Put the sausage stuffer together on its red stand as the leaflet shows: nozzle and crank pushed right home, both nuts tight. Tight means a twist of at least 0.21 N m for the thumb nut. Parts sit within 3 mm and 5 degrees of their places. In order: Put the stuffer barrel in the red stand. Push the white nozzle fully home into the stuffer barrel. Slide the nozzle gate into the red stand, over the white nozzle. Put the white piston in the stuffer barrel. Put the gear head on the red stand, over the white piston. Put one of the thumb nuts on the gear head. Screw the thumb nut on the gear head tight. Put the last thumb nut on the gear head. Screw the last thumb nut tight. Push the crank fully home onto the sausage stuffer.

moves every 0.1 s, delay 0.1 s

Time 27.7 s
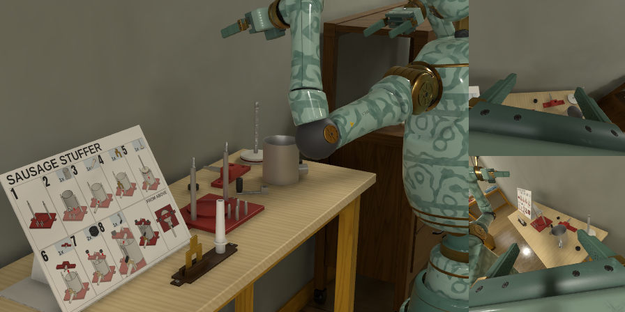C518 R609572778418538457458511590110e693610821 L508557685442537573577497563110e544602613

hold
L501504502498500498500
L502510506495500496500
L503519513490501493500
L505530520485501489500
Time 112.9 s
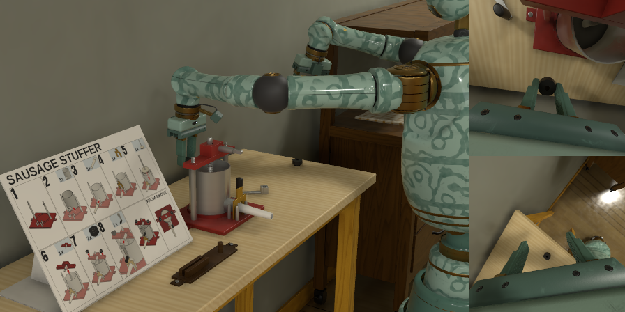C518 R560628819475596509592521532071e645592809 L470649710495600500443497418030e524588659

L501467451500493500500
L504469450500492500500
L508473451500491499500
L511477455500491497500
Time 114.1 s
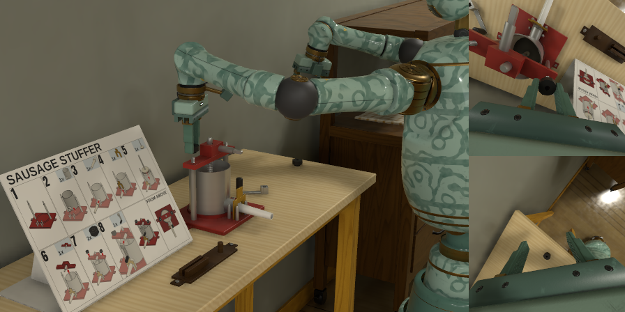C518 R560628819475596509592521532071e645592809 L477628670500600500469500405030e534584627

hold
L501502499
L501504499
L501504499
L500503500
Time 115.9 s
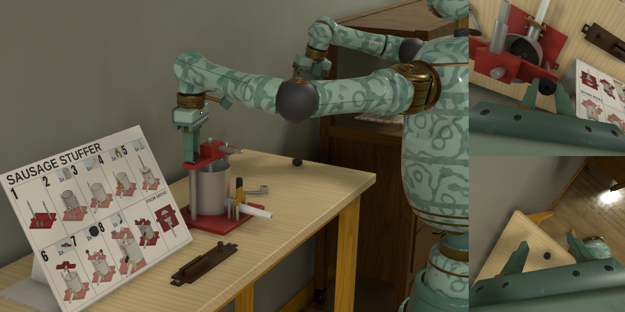C518 R560628819475596509592521532071e645592809 L477633669500600500462500407030e534585626

L501499501500552500500
L501499500500553500500e500496500
L501499500500554500500
L501499500500555501500
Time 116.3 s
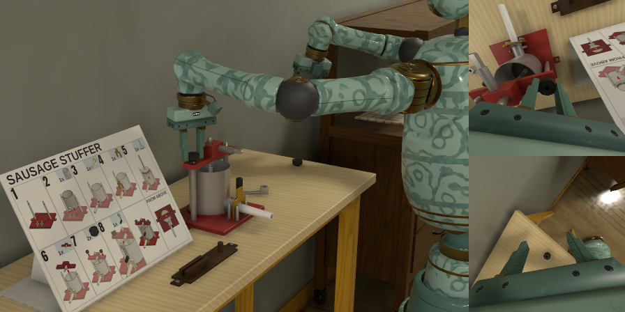C518 R560628819475596509592521532071e645592809 L477633669500600500413500451030e534584626

L500499500500555500500
L500499500500555500500
L500499500500556501500
L500499500500555501500
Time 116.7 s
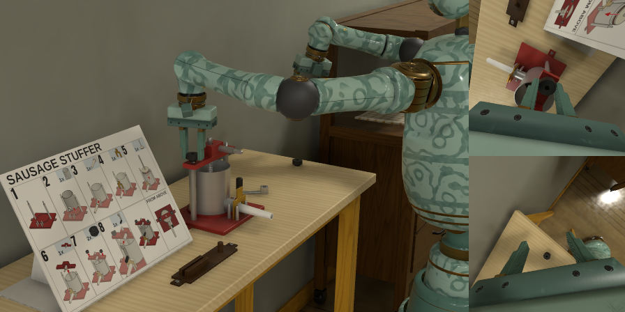C518 R560628819475596509592521532071e645592809 L478633670501600500405501532030e534584627

L500499499500555501500
L499499499500555501500
L499499500500555501500
L499499500500555501500
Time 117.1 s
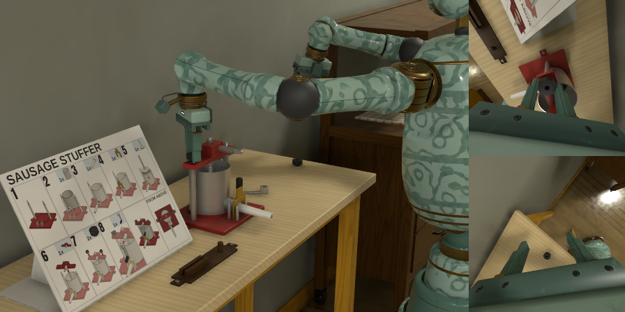C518 R560628819475596509592521532071e645592809 L478633669501600500470501595030e534584626

Re500500501 L499499500500555501500e500496500
L499499500500555501500
L498499500500556501500
L498499500500555501500
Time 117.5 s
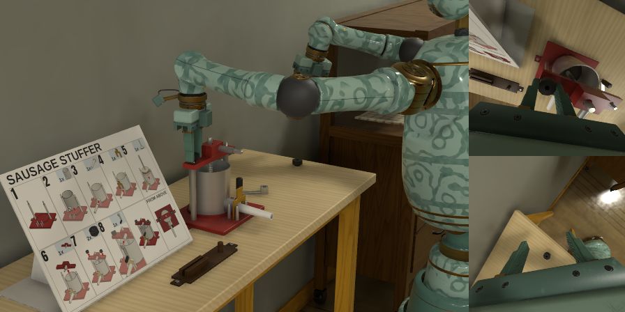C518 R560628818475596509592521532071e645592809 L478633669501600499550500586030e534583626

L498500501500556501500
L498500501500555500500
L499500501500554500500
L499500501500555500500
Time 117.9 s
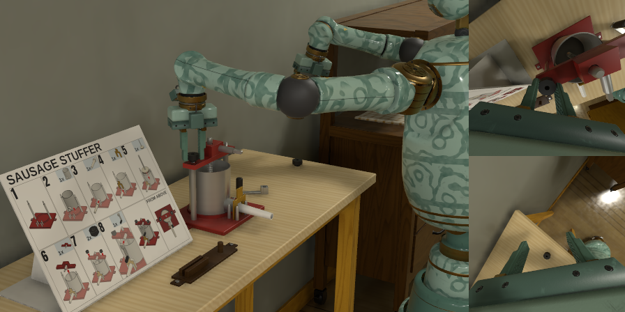C518 R560628818475596509592521532071e645592809 L478633669500600499595500530030e534583626

L499500501500556500500
L499500502500555500500
L499500502500556500500
Re500500501 L500500502500554500500e500496500
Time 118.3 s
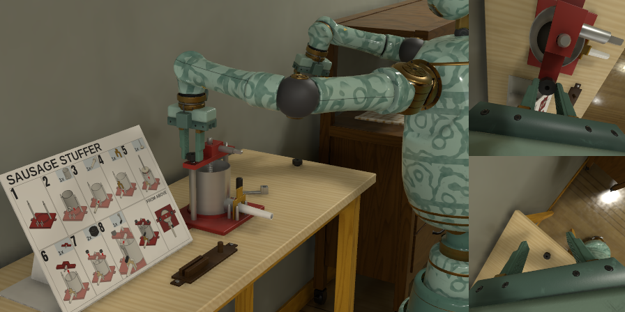C518 R560628818475596509592521532071e645592809 L477633669500600499581500441030e534583626

L500500502500554500500
L500500502500549500500
L500500501500529500500
L500500501500510500500
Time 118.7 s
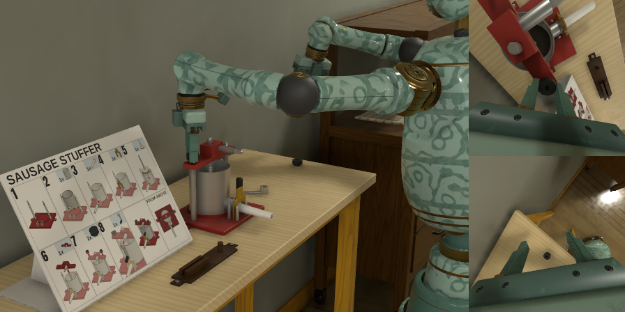C518 R560628819475596509592521532071e645592809 L477633669500600500524500403030e534582626

hold
hold
L500500501500500500510
hold
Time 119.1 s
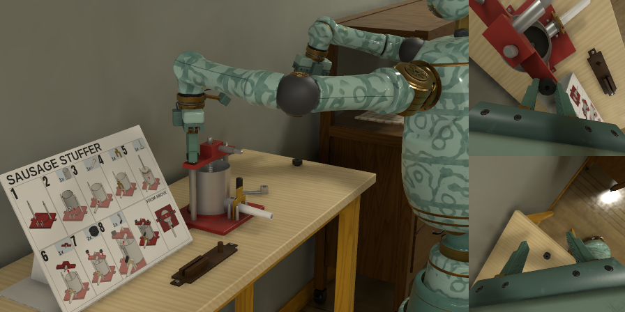C518 R560628819475596509592521532071e645592809 L477633669500600500515500401030e534582626

hold
L501499500
L501499499500496500500
L501499499500476500500
